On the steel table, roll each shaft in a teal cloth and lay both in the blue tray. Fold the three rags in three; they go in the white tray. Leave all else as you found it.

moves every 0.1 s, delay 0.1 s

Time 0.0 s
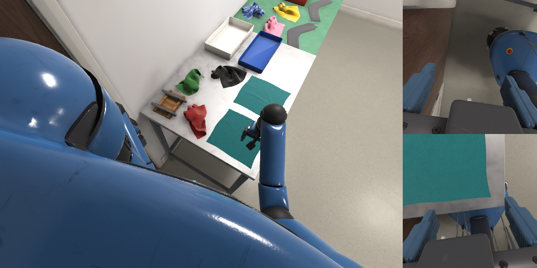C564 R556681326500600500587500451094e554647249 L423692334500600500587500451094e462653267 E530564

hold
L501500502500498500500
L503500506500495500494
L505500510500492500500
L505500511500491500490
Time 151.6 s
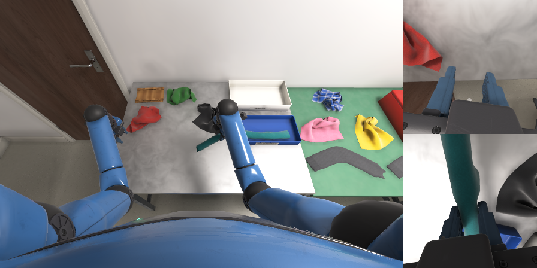C561 R525692356499600507454493589024e545648276 L404693354501599515469514406040e434648273 E500560

R543498521502514501500
R542497521502514501500
R541498520502513501500
R539498519502511500500
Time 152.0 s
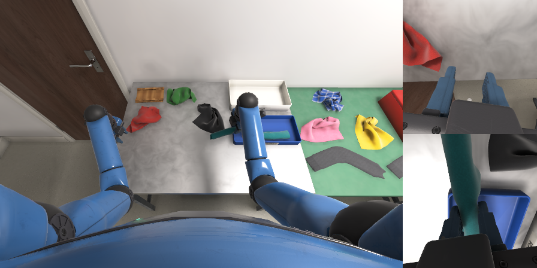C561 R544692366499600510475490596024e550646281 L404693354501599515469514406040e434648273 E500560

R538498517501510500500
R535497515501509501500
R533498512501507501500
R532499510501505500500
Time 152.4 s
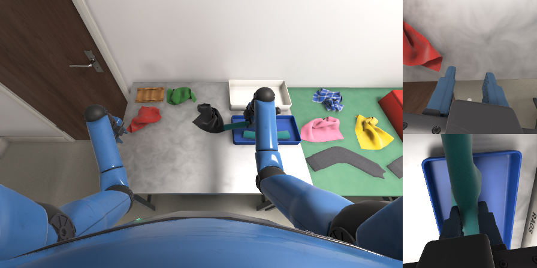C561 R560692374499599511490489599024e556644287 L404693354501599515469514406040e434648272 E500560

R530501509501504500500
R529504508501503500500
R529507507501503500500
R527509507501503500500
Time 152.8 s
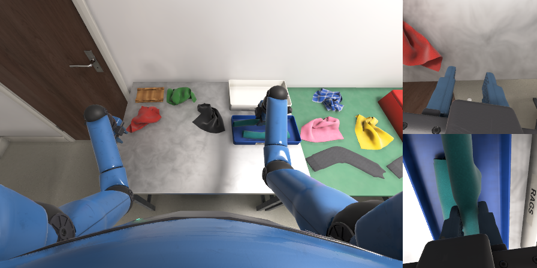C561 R574694378499599513495487599024e561641291 L404693354501599515469514406040e434648273 E500560

R524509506501502500500
R520507505501502500500
R515505503
R509502501
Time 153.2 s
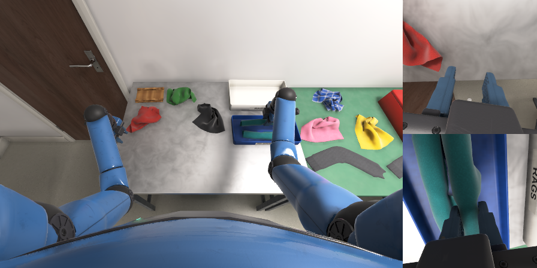C561 R584699381499599514499486599024e565638294 L404693354500599515469514406040e434648272 E500560

hold
hold
hold
hold
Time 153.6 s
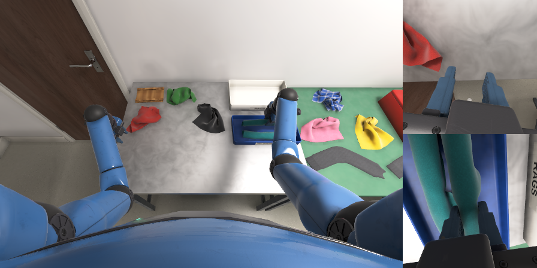C561 R586699381499599514499486599024e566638295 L404693354500599515469514406040e434648273 E500560

hold
R499497500
hold
hold
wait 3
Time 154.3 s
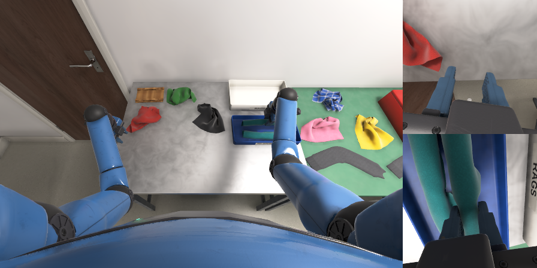C561 R585699381499599514499486599024e566638295 L404693354500599515469514406040e434648273 E500560

hold
R500502499
R500507499501501500500
R499510498
R499510498501500500500
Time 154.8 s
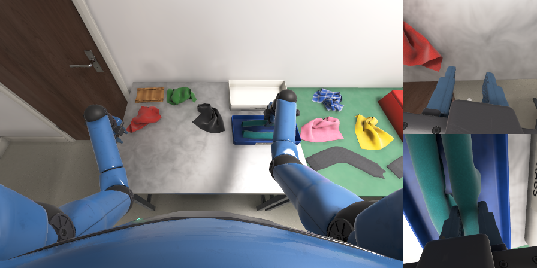C561 R585702381499599515500485599024e566638295 L404693354500599515469514406040e434648273 E500560

R500509499
R500508501502500500500
R500507504
R500507507502500500500
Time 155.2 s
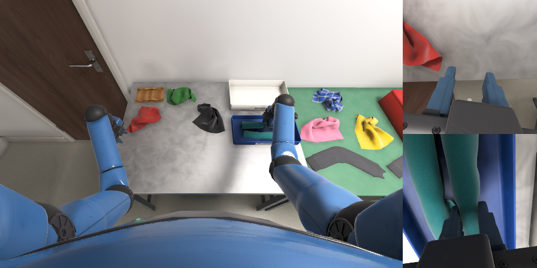C561 R585707381499599516499484599024e566638294 L404693354500599515469514406040e434648273 E500560

R500506509503500500500
R499507507503500500500
R499507507
R499506506501500500500
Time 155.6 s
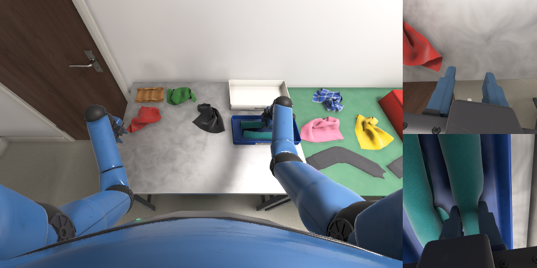C561 R585711385499598520499480598024e567637296 L404693354500599515469514406040e434648272 E500560

R500502503
hold
hold
hold
hold
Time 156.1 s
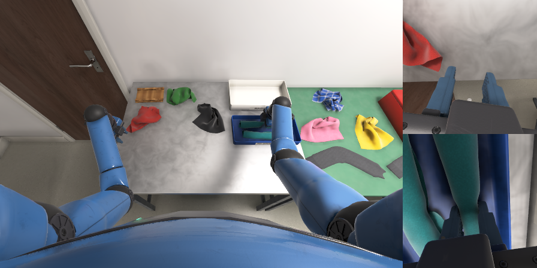C561 R585713386499598520499480598024e567635299 L404693354500599515469514406040e434648272 E500560

R500500500
R500501500501500499500
R500501501
R499502500
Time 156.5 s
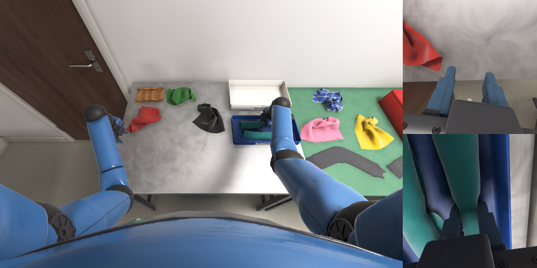C561 R585713386500598521499479598024e567635299 L404693354500599515469514406040e434648273 E500560

R500502500
R500503499
R500504499
R500499500
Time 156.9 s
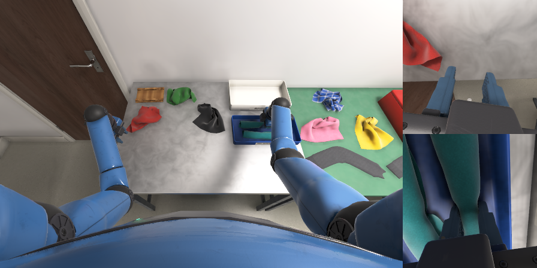C560 R585714387500598521499479598024e567635300 L404693354501599515469514406040e434648273 E500560

hold
hold
hold
hold
hold
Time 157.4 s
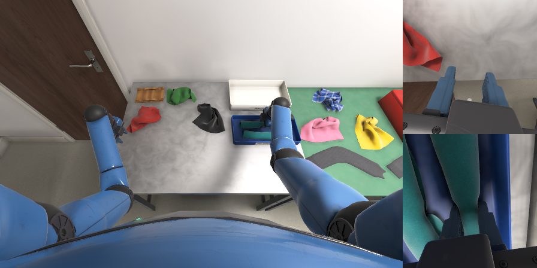C561 R585714387500598521499479598024e567635299 L404693354500599515469514406040e434648273 E500560

R501499499500500500507
hold
R500500499500500500515
R500500499500500500511
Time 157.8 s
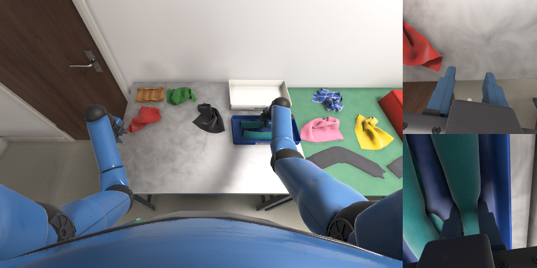C560 R585714386500598521499479598025e567635299 L404693354501599515469514406040e434648273 E500560

hold
R500500500
R500500500500500500504
hold
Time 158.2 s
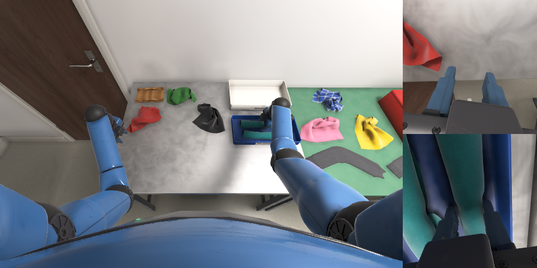C560 R585714386500598521499479598037e567635299 L404693354501599515469514406040e434648273 E500560

hold
hold
hold
hold
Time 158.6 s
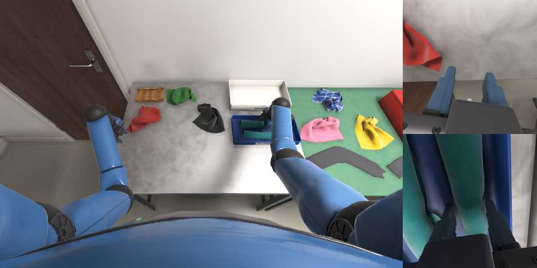C560 R585714386500598521499479598043e567635299 L404693354501599515469514406040e434648273 E500560

R500498500
R500492499 L502500500
R500485498 L505500501500501501500
R500477496 L509499501500502501500
R500473494 L512499501500502501500
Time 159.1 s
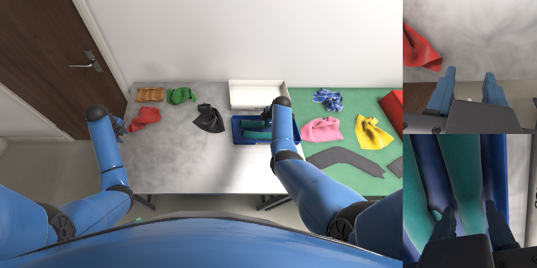C561 R585710386500598521499479598043e567636298 L405693354500599515468514406040e435649272 E500560

R499477493 L515500501499502501500
R499484492499500500503 L519500503499503500503
R497488489 L526501505499504500500
R495490485498499500494 L533501506499505501496
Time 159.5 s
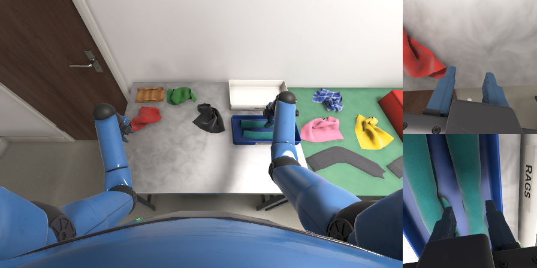C560 R585701384500598521499479598043e566639294 L410693355499599514465513407040e437649273 E500560

R492492480497499500500 L540502508498506501500
R491492477497499500500 L544502509498506500500
R490493475496499500500 L547502509498506500500
R489494473496499500493 L549503510497507500495
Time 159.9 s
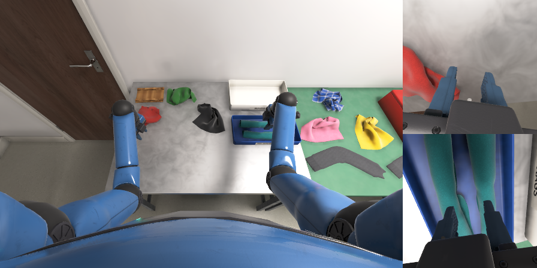C560 R582697376500598518498482598039e564643287 L426694358499599511458510410037e441649274 E500560

R488495472496499500500 L550503511497507500500
R487497471495500500500 L549503511498507500500
R487499471495500500500 L546503511498506500500
R488499469496500500500 L543504510498506500500
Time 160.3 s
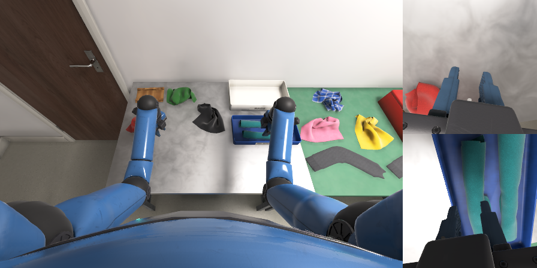C560 R577694364500599512497488599030e561647278 L448695363499600507448506415031e448646280 E500560

R488499465496500500500 L542505510498506500500
R486500462496500500500 L541506510498506499503
R485501460496500500500 L540507509498505499500
R485500460496500500500 L538507509498505500500
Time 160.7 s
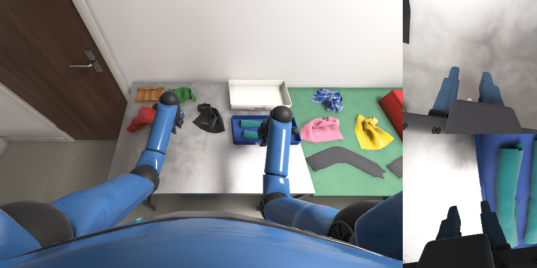C560 R571694347500600506497494600030e557651266 L470698368500600503440502420031e454642288 E500560

R488500465496500500500 L532506508498504500500
R491501473 L525504506499503499503
R495500486498500501500 L513502504500502499503
L503500501500501500503
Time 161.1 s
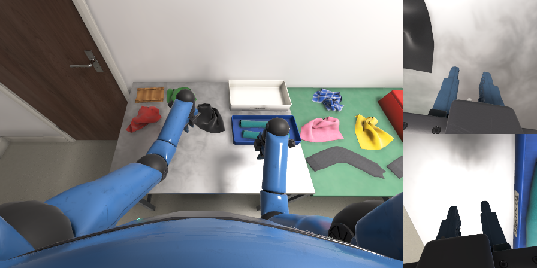C560 R566694332501600501497499600030e555653254 L484701372500600500435500424031e461637295 E500560

L500500500500500500497
hold
hold
R500500500
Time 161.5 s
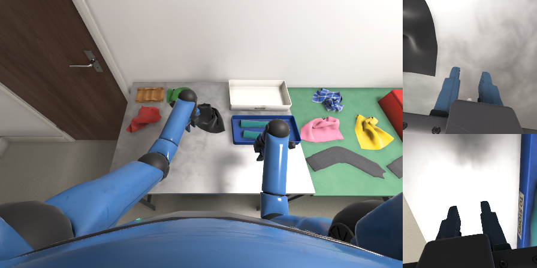C560 R565694331500600500497500600030e555653253 L485701372500600500434500425029e462636296 E500560

hold
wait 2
B505500500
B513500500
B521500500
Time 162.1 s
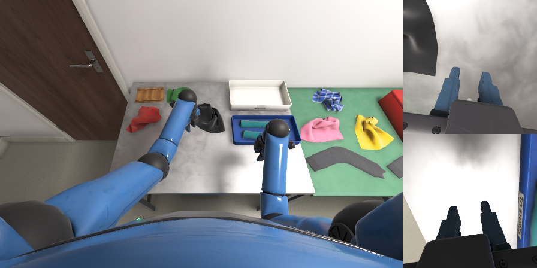C560 R565694331500600500497500600030e555653254 L485701372500600500434500425029e462636297 E500560

B525500500
B527500500
B525500500
B520500500
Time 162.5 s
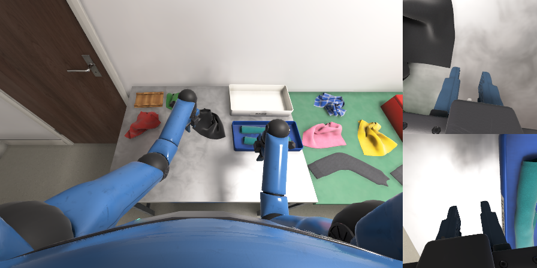C561 R565694331500600500497500600030e555653253 L485701372500600500434500425029e462636295 E500560

B513500500
B506500500
hold
hold
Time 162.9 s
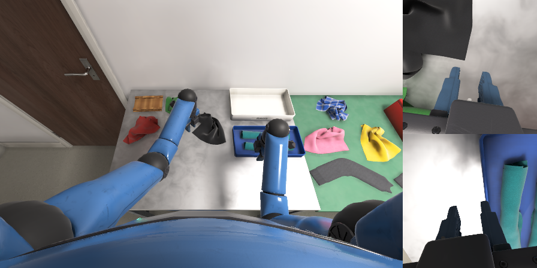C561 R565694330500600500497500600030e555653253 L485701372500600500434500425029e462636295 E500560

hold
hold
hold
L504507504
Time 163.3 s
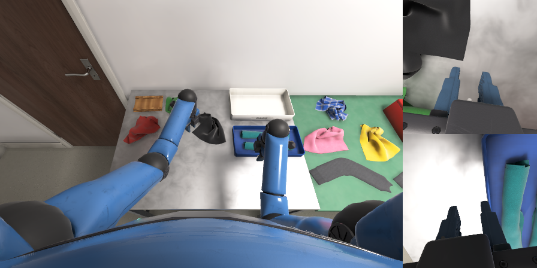C560 R565694331500600500497500600030e555653254 L485701373500600500434500425029e462636296 E500560

L508513506
L511517508
L511519509
L509518508
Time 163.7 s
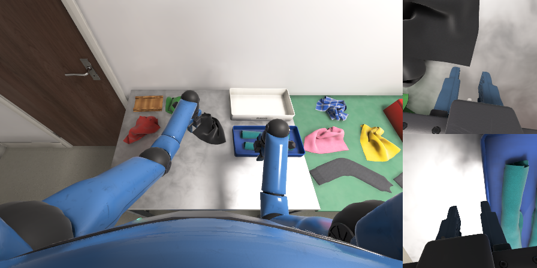C560 R565694331500600500497500600030e555653254 L488706375500600500434500425029e464633300 E500560

L506516506
L503513503
L500510500
L499508499
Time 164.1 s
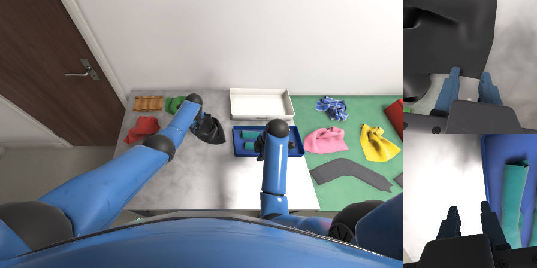C561 R565694331500600500497500600030e555653253 L491714377500600500434500425029e467626307 E500560

L500506500
L500504500
L500504500
L500503500
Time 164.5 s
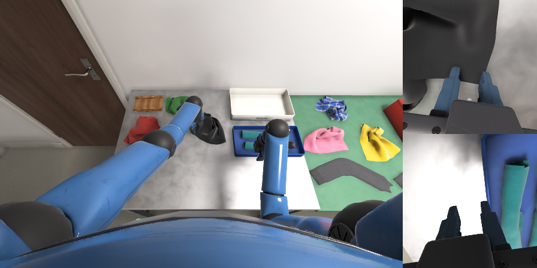C560 R565694331500600500497500600030e555653254 L491717377500600500434500425029e468623309 E500560

L500503499
hold
hold
L500503499499500500493
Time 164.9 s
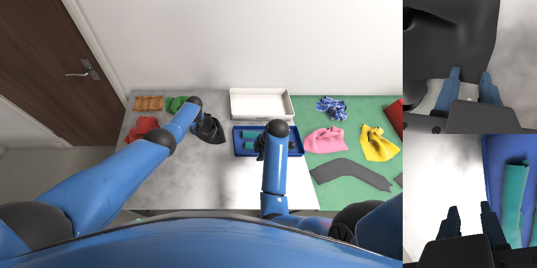C560 R565694331500600500497500600030e555653254 L491717378500600500434500425029e468622310 E500560

hold
hold
L499503498500500500504
L499503498500500500490
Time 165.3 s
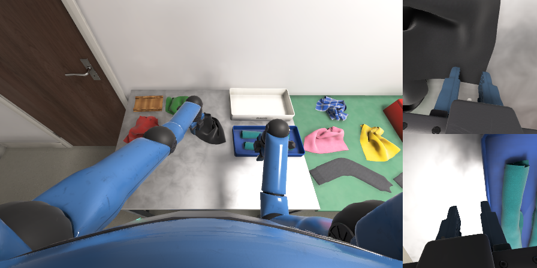C560 R565694331500600500497500600030e555653254 L491717378500600500434500425024e468621311 E500560

hold
hold
L499503498500500500497
L499503498500500500504
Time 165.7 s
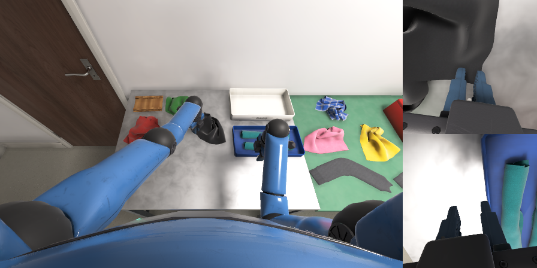C560 R565694331500600500497500600030e555653254 L491717378500600500434500425015e468622310 E500560

hold
hold
hold
hold
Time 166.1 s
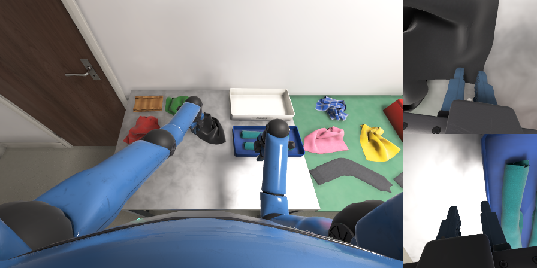C560 R565694331500600500497500600030e555653254 L491717378501600501434501425018e468623310 E500560

L499503499499500501495
hold
hold
hold
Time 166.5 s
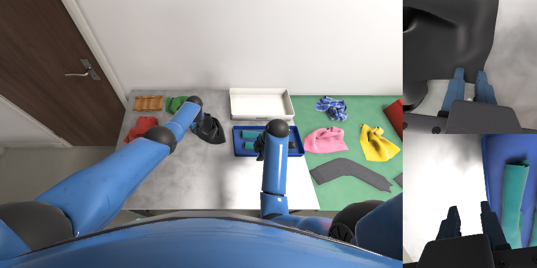C560 R565694331500600500497500600030e555653254 L491717378500600500434500425018e468621311 E500560

hold
L499503498
L499503498500500500496
hold
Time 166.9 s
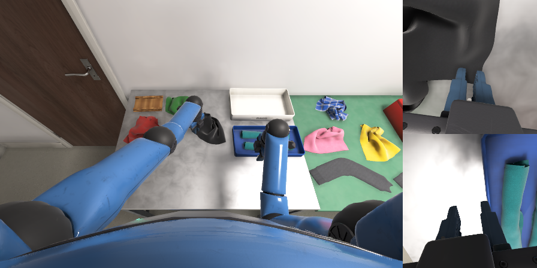C560 R565694331500600500497500600030e555653254 L491717378500600500434500425010e468621311 E500560

hold
hold
L499503498500500500497
hold
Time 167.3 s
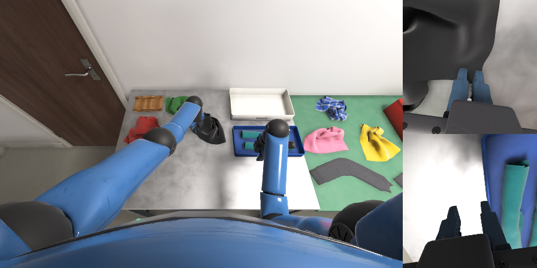C560 R565694331500600500497500600030e555653254 L491717378500600500434500425010e468622310 E500560

L499503498499500500503
hold
hold
hold
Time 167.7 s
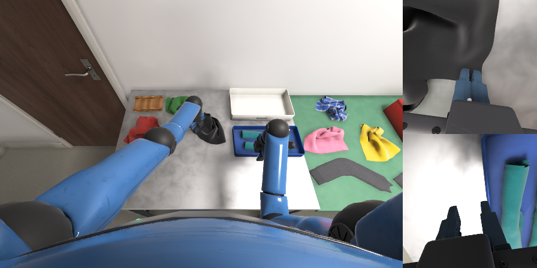C560 R565694331500600500497500600030e555653254 L491717378500600500434500425004e468622311 E500560

L499503498500500500495
hold
hold
hold
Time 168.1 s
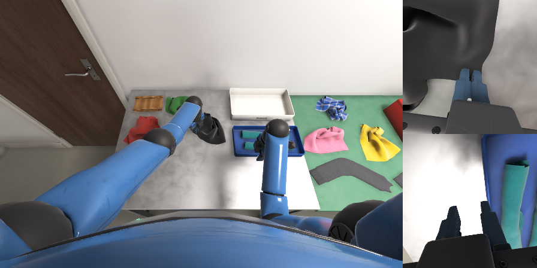C560 R565694331500600500497500600030e555653254 L491717378501600500434501425000e468622310 E500560

hold
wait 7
L500498500
L500494501500500500514
L501493503500500500511
